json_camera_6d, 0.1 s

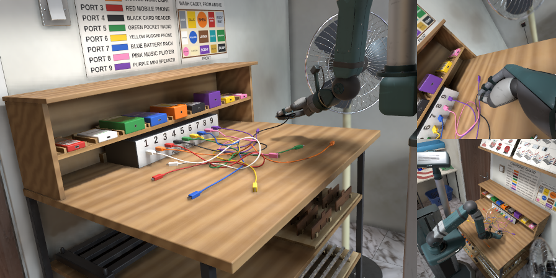R 240 -81 1215, -90 30 31, 37 16 92, 0, tips 18 40 124, 23 50 124, 7 56 126. Base. Camera 1117, -8 -96 -25
{"arm": {"position": [0.240, -0.081, 1.215], "rotation": [-0.224, -0.941, 0.255, 0.369, 0.160, 0.915], "gripper": 0.000, "thumb": [0.018, 0.040, 0.124], "index": [0.023, 0.050, 0.124], "middle": [0.007, 0.056, 0.126]}, "base": [0.000, 0.000, 0.000]}

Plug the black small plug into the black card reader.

{"arm": {"position": [0.286, -0.074, 1.217], "rotation": [-0.305, -0.942, 0.139, 0.385, 0.011, 0.923], "gripper": 0.000, "thumb": [0.017, 0.056, 0.117], "index": [0.022, 0.043, 0.122], "middle": [0.006, 0.046, 0.121]}, "base": [0.000, 0.000, 0.000]}
